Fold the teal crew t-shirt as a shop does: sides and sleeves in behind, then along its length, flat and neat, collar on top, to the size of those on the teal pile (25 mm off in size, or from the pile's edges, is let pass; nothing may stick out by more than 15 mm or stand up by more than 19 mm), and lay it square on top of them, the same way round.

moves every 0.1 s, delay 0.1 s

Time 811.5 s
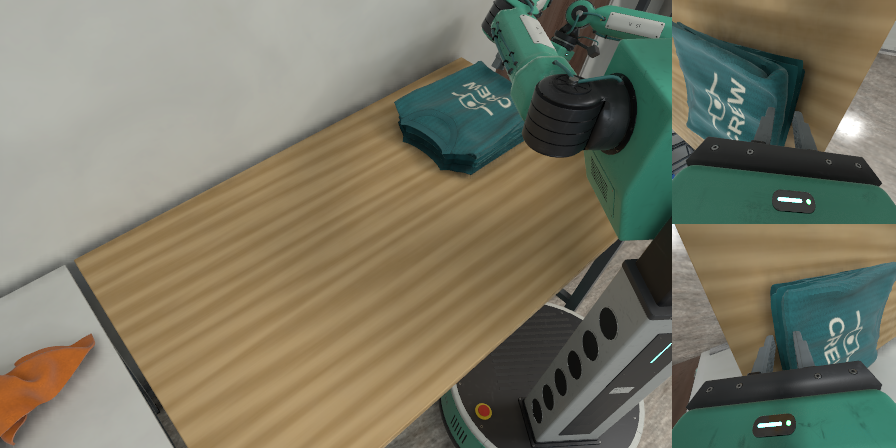C550 R649722564464588470433453443027e744668528 L626723590464588469567547557027e601649528

R504478502509500490500 L502477501509500490500e467482499
R500475499508499490500 L500475499508500490500e466482497
R497475497507499491500 L497475497507500491500
R495476495506500492500e487477506 L495476495506500492500
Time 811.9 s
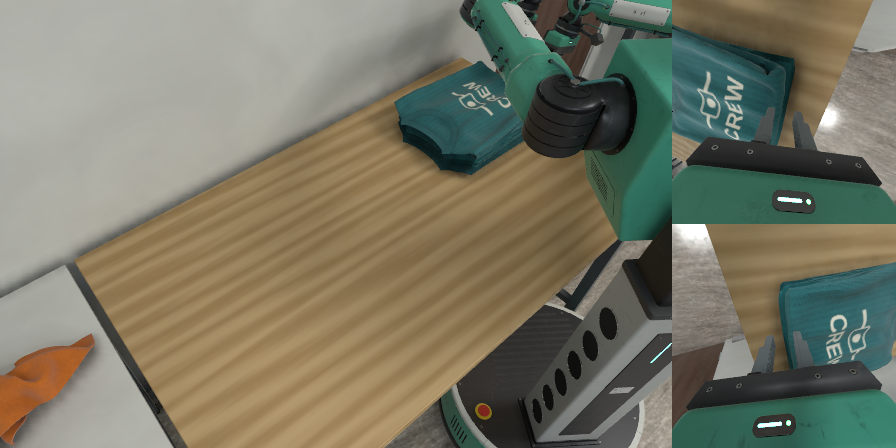C550 R651715565476595480427469439027e744658531 L628715591476595480573531561027e586639527

R494482494504500494500e489482504 L494482494505500494500
R495488495503500497500 L495488494503500496500
R498494497 L498494496
hold
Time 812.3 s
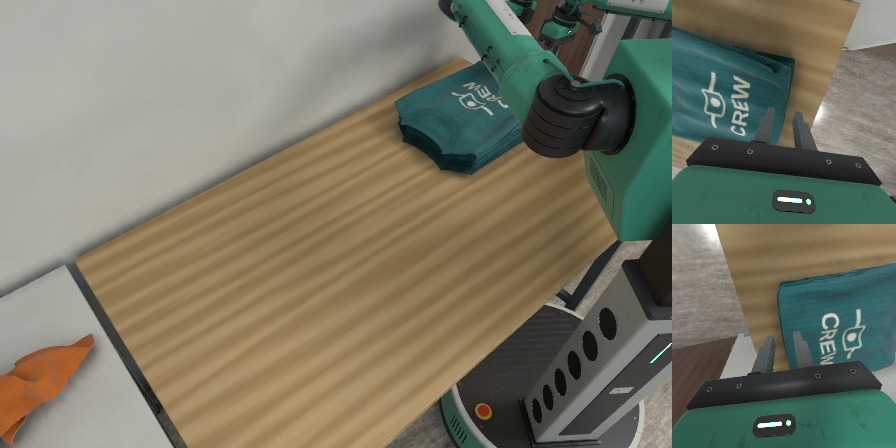C550 R648706563487598488425482436027e740650532 L626706589487599489575517564027e574634525

R501499499500500500500
hold
R499499498 L499499498
R498499497 L497499498
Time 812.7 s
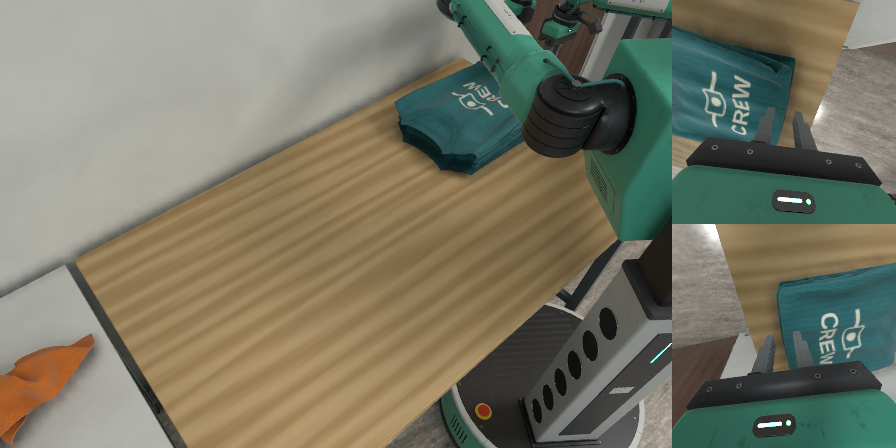C550 R648705563487598489425483436027e740650532 L626706589487599489575517563027e573634525

R497499494501500499533 L493499497501500500533
R494499486501500498500 L484499494502501499500
R489499477502501498500 L473499490503502499500
R484500470503501497500 L463500487504503498500
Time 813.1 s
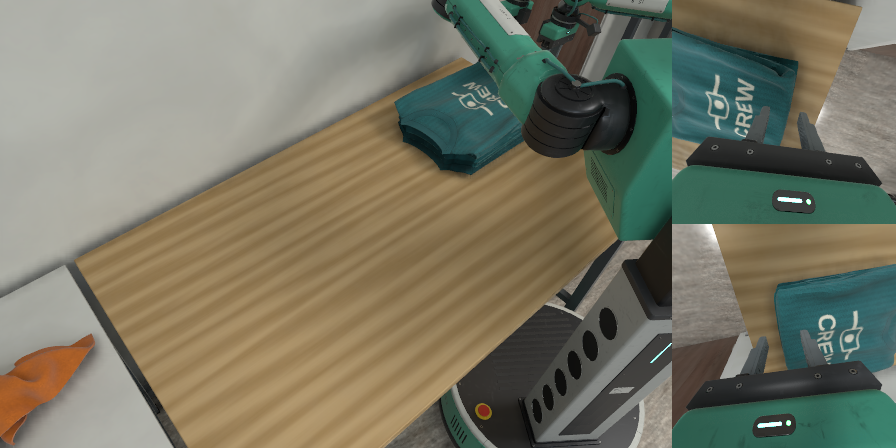C550 R646705561488599489425484436058e739650533 L622706588488599490576516563053e569633523

R481501466503501496500 L457501484505504497500e455499480
R479502464503501496500 L454502483505504497500e454498476
R479503464503500496500 L455504482505503498500e457499474
R479505466503500496500 L457505481504503498500
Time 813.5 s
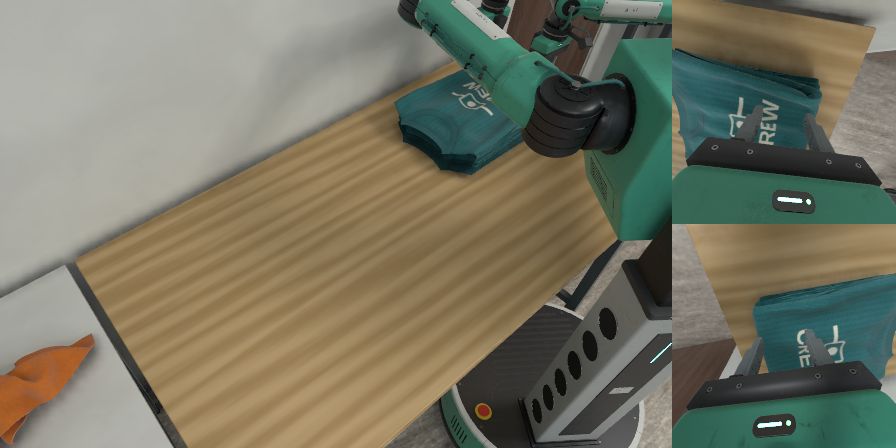C550 R639706549492600494423490437060e733648533 L607706583491600497579509560060e549632514

R479506468503501496500 L459506480504504498500
R481506472503501497500 L465507481504503498500
R484506477502501498500 L473506483503502499500
R491504486501500499500 L484503489502501499500
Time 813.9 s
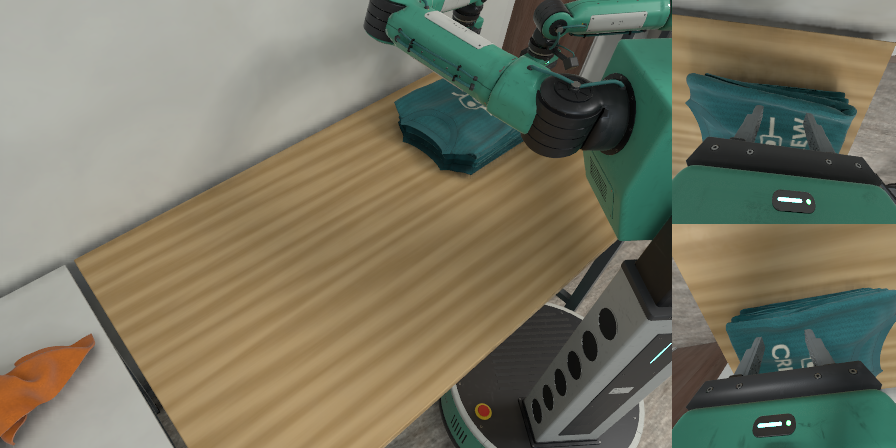C550 R629709534499600499422499437060e721648534 L586710574495600505583502556060e531633501

R497502493 L493501495
R500500497500500500500
L501499499
hold
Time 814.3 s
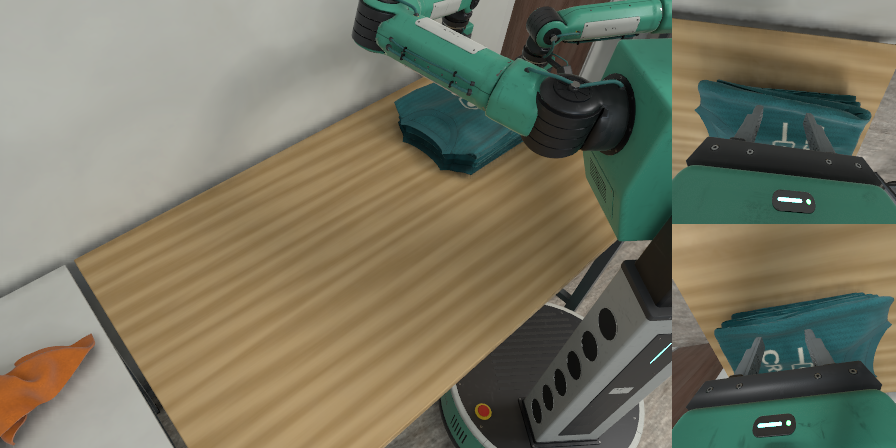C550 R626710530500600500422500438060e718649533 L581711572496600507583500556060e527634497

hold
hold
hold
L502498500
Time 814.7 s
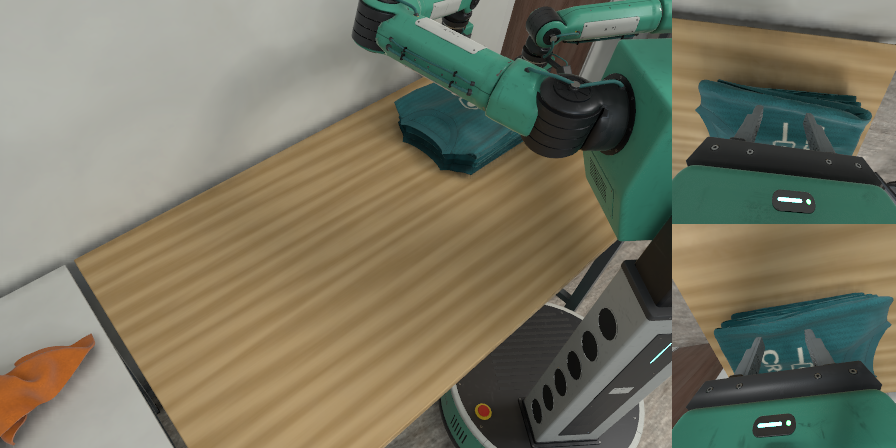C550 R625710530500600500422500437060e717649533 L581711572496600507583500556060e527634497

L503498500
hold
hold
hold
R501500500500500500490 L502499499500501500490
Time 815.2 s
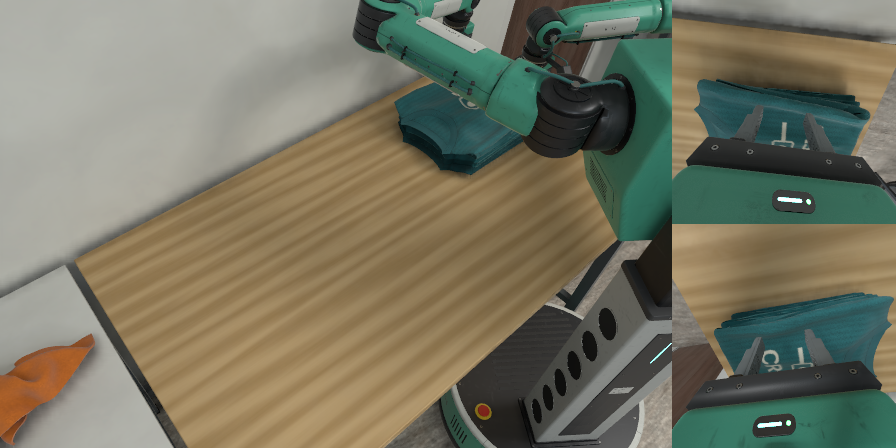C550 R626710530500600500422500438060e717649533 L581711572496600507583500556060e527634497

R502500500 L504499500
R504501501 L509499504e508498508
R506502503 L515499507e513498513
R507505505 L522499511e518500517
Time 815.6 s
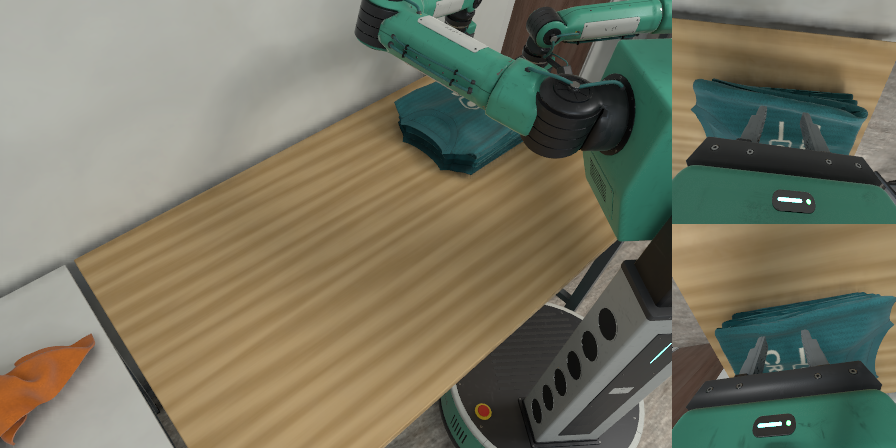C550 R626711530500600500422500438050e718649533 L584711573496600507584500555050e528634498

R508508506 L526500513499500500500
R507510505 L528502514499501499500
R506510503 L529503514
R504512501 L528507513500501500500
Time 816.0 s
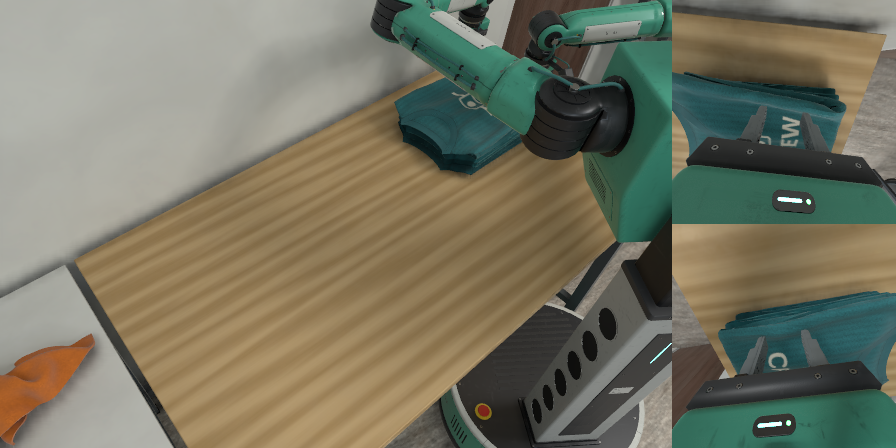C550 R629714533500600500422500438050e720651534 L593711578496600505584500555050e537634506

R503512501 L526511513499501500500
R502512500 L521518510
R501512500 L515522506e517511511
R501510499 L508522502500501499500
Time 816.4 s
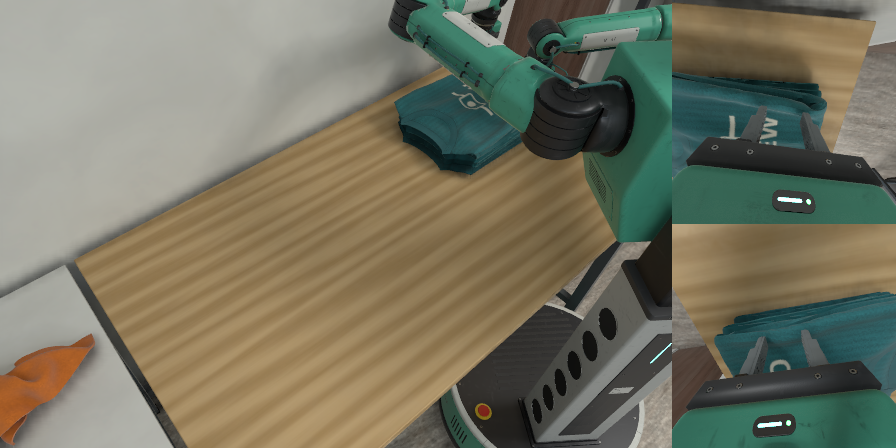C550 R630721534501600500422500438050e721654533 L605718584497600504584501554050e547639513

R501507499 L503517500
R501504499 L501510499
R501502499 L500504499
L501501499
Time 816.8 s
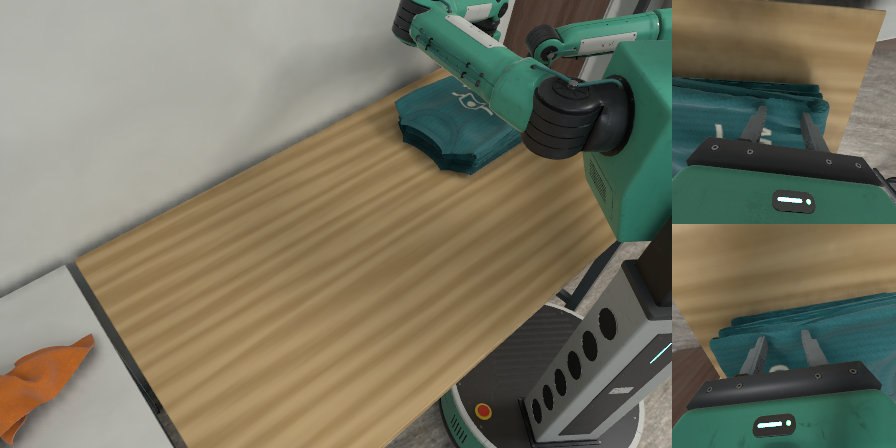C550 R630724534500600500422500438050e721656533 L606725585498600504585500553050e549642515

L501500499
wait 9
R501501500 L501500499
L501501499
R501502499 L501501499
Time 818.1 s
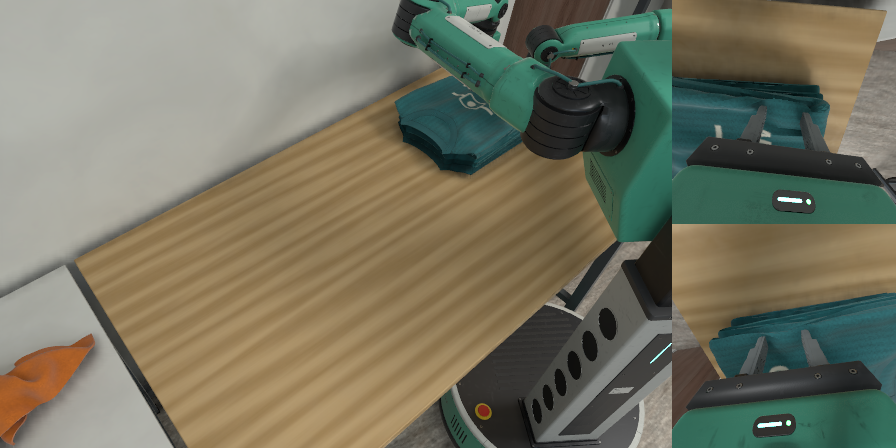C550 R630724534500600500422500438050e721656533 L606725585498600504585500553050e549643515

R501502499
R501502499 L501501499
R501501499
R501501499
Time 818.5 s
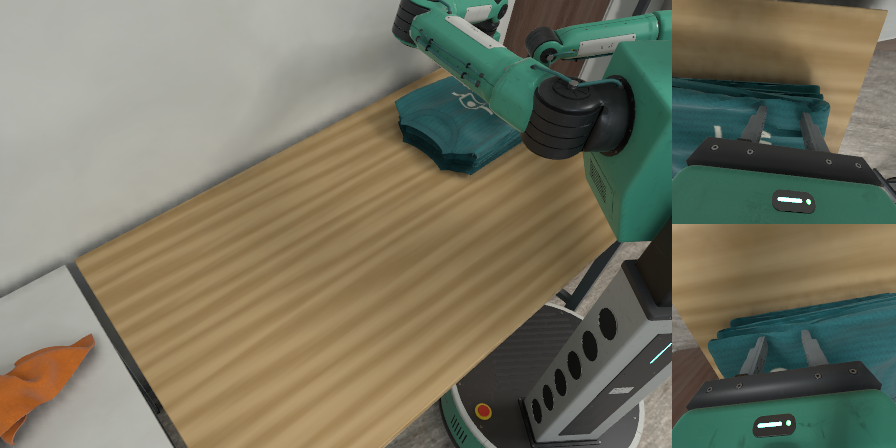C550 R630725534500600500422500438050e721657533 L606726585498600504585500553050e549643515

L501500499
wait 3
L501500500
hold
hold
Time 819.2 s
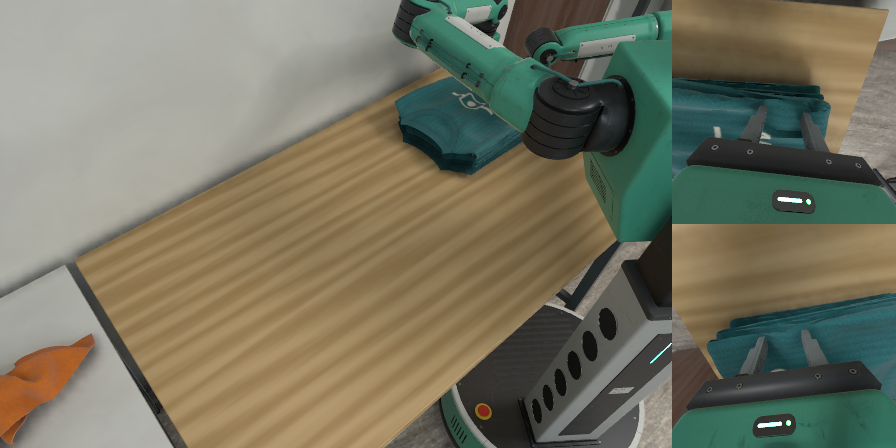C550 R630725534500600500422500438050e721657533 L606726585498600504585500553050e550643515

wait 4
R501500499
R502501499 L500500500
L499501501
R502501498 L499501501
L499501502
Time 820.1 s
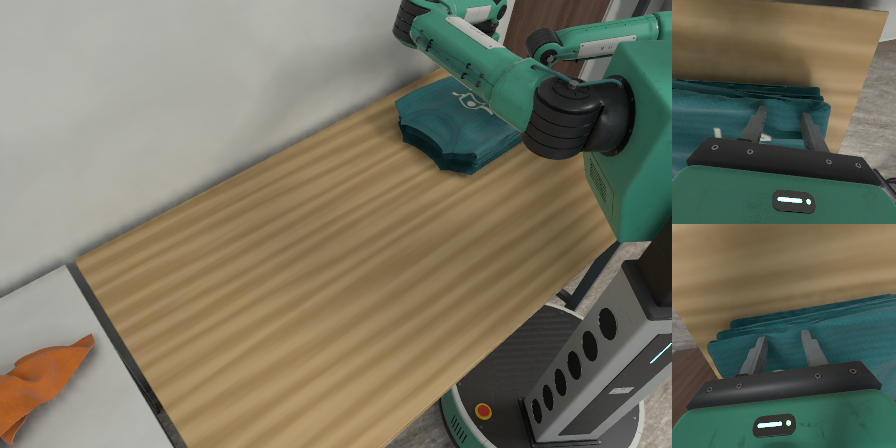C550 R630726534500600500422500438050e721657533 L606727586498600504585500553050e550643515

L499501502
R502501499 L499501502
L499500501
L500500500
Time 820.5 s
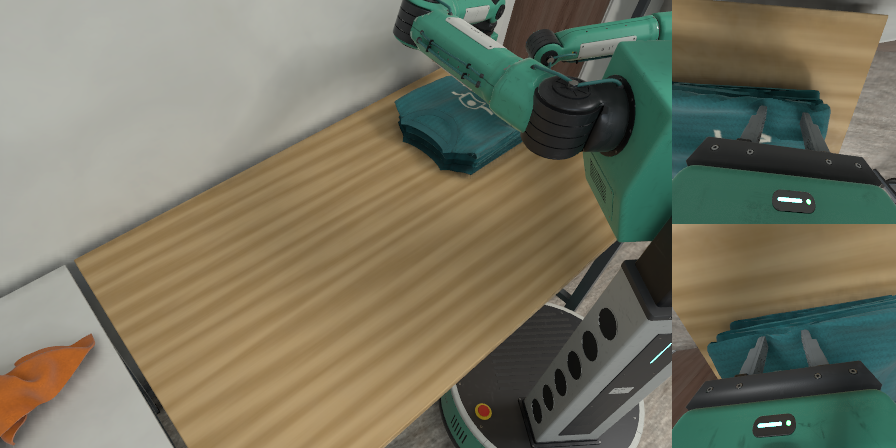C550 R631726533500600500422500438050e722657533 L605727587498600504585500553050e550644515

R500500499 L500501499
R500501499
R501501499
L500501500
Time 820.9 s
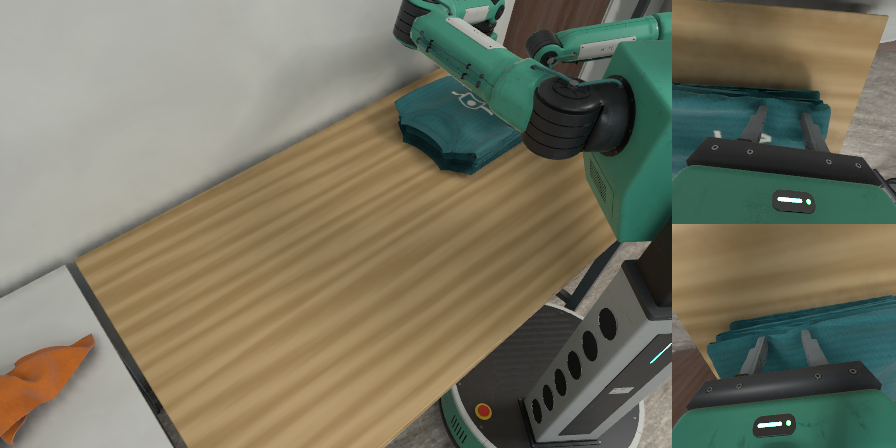C550 R630727533500600500422500438050e721657533 L605727587498600504585500553050e550644515

R501501499
hold
L501501499
hold
R501501500
hold
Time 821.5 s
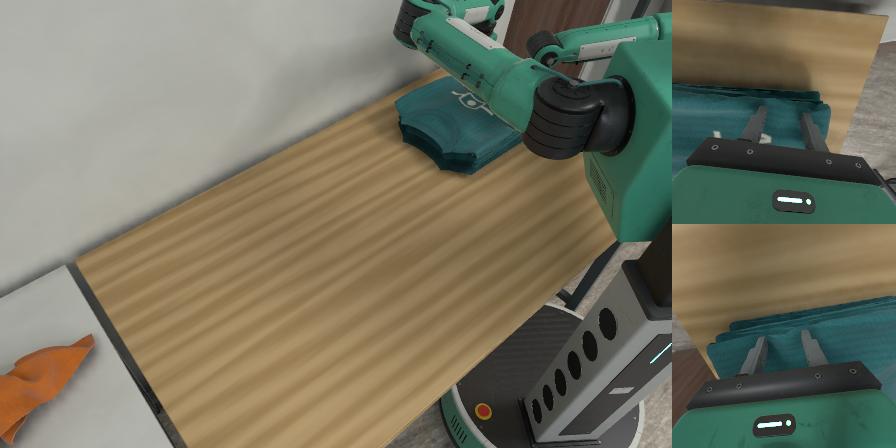C550 R631727533500600500422500437050e721658533 L605728587498600504585500553050e550644515

hold
R501499499 L500500499
R501497499 L500497499
R501492499 L500492499
R501486499 L501487499
R501483499 L501483499
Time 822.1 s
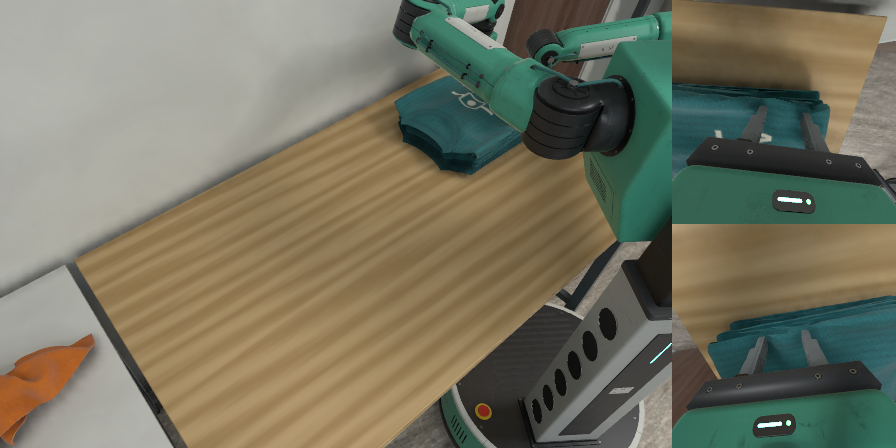C550 R631726533500600500422500437050e722657533 L605727587498600504585500553050e550644515

R501482499 L501481499
R501482499 L501481499e502489502
R501484499 L501483499e501491501
R501489499 L501489499
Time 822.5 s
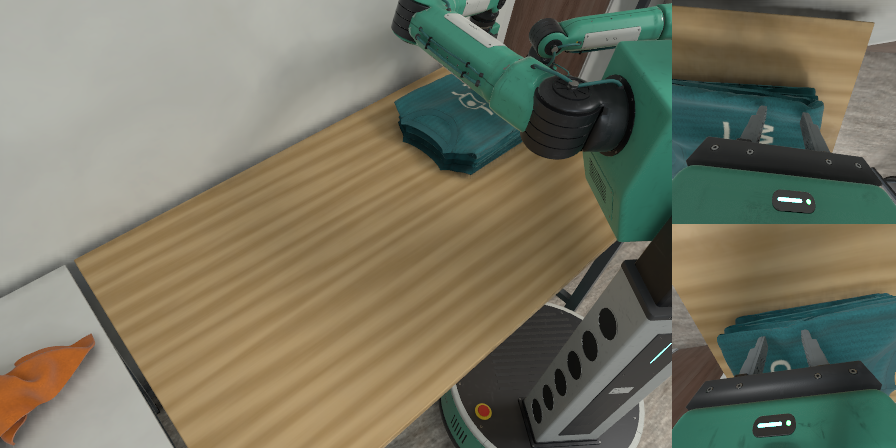C550 R631718533500600500422500437050e722653533 L604719587498600504585500553050e549640514

R501495499 L501494499
hold
R501498499
hold
